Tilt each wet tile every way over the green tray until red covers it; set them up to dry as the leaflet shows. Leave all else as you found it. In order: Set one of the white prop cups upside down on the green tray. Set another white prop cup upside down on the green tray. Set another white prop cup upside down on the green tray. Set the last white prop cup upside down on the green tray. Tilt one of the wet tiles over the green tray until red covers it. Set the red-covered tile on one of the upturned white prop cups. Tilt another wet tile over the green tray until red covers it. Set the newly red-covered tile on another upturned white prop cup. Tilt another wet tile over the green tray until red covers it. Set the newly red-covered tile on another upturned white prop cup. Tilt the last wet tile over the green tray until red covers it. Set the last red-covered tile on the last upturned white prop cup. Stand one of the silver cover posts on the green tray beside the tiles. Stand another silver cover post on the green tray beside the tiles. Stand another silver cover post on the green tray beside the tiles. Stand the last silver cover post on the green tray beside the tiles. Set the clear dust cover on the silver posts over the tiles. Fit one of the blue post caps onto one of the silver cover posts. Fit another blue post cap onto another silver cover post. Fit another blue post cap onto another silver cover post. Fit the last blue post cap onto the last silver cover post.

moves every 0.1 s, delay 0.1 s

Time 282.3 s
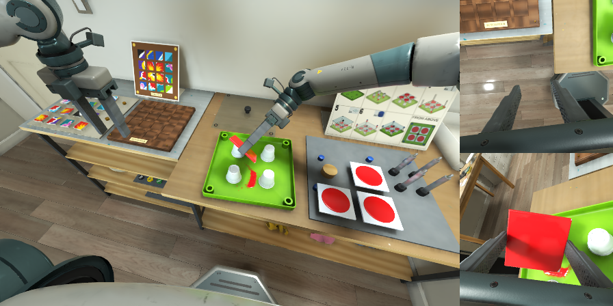C550 R509613348433564463518563576107e603527317 L418586341500600500598500481060e347525294

hold
hold
R501499499501500499500
R500500504503498496500e492498503
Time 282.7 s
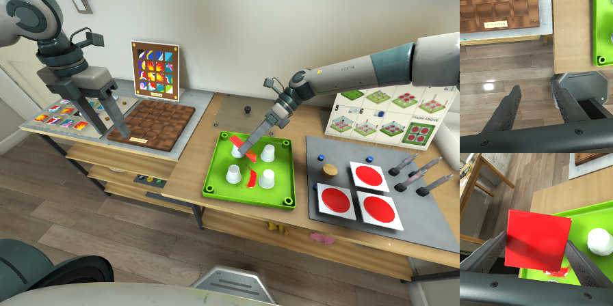C550 R509613348433564463518563576107e603527317 L418586341500600500598500481060e347525294

R499502510507497491500e484494506
R498506520512494484500e467482509
R498510528518492477500
R498515536523490471500e433465511
